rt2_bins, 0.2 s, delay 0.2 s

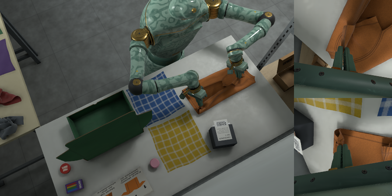R 599 -88 851, 50 13 -86, -81 -28 -51, 2. L 556 198 875, 38 20 -91, -86 -29 -42, 4. Base. Camera 938 -533 2210, -35 13 -93, 44 89 -5

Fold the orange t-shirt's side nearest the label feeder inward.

0 124 127 125 127 120 134 255 122 128 120 127 122 139 240 128 128 128
